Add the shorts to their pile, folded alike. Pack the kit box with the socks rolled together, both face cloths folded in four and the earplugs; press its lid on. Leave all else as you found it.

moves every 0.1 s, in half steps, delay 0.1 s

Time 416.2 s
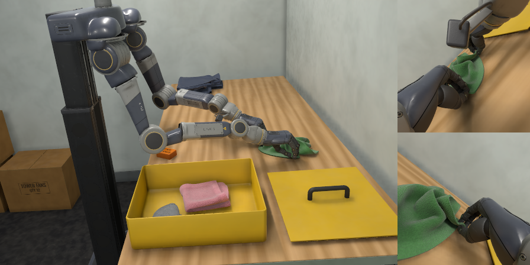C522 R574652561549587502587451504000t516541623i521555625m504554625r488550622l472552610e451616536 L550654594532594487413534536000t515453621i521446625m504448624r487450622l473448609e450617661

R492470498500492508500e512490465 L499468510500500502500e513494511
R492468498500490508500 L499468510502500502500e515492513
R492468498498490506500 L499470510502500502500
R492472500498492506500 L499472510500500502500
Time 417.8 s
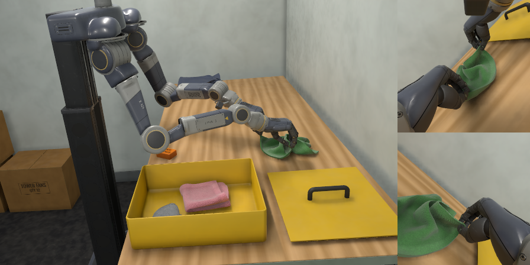C522 R571640561540591507590460517000t516541623i521555625m504553625r488550622l472552610e454613525 L550642598528595488412531536000t515453621i521446625m504448624r487450622l473448609e453615664

R488470501498482502500 L501472512502500502500
R488470501498482502500 L499472512
R490468499498482504500 L499472512
R488468499500482504500 L499470514500500502500
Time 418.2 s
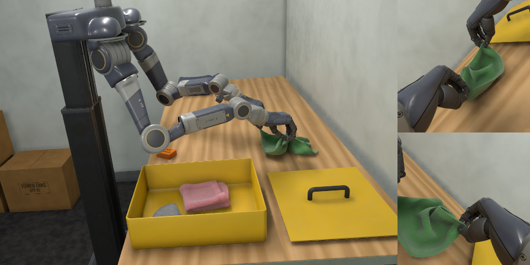C522 R569634561537592511588461529000t516541623i521555625m504553625r488550622l472552610e456610519 L550637600527596489412529537000t515453621i521446625m504448624r487450622l473448609e455614665

R486466501500480502500 L499470514
R486468501498480502500 L499470514500500502500
R486466501498480504500i499491497 L499468514
R486464503500478504500 L499466514502500502500
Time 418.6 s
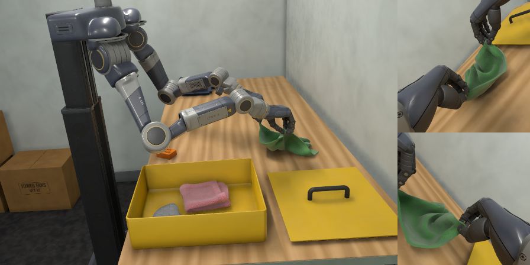C522 R567627560533593515583464542000t516541623i521555625m504553625r488550622l472552610e458606514 L550630603526596489411528537000t515453621i521446625m504448624r487450622l473448609e457613667

R486464501500478504500m500497499 L497468514
R484466501498478502500 L497468514500500502500
R482464501498478502500 L499466516500500502500
R480462501500478502500l500499500e515476479 L499464516
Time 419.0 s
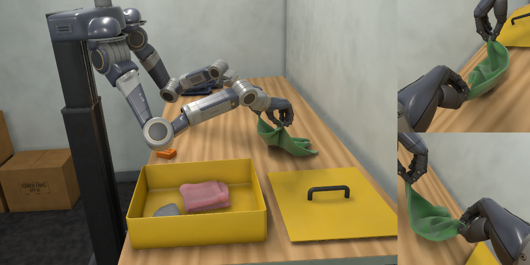C522 R564619561528594520576466555000t516541623i520555625m504552624r488550622l472552610e461602509 L550623606525596490411527537000t515453621i521446625m504448624r487450622l473448609e459611668

R478464501500478502500e515476479 L497466516500498502500
R478464503498476500500 L495466516500496502500
R478462503498476500500 L495464516e515486513
R478462503500478502500 L497464518502498500500
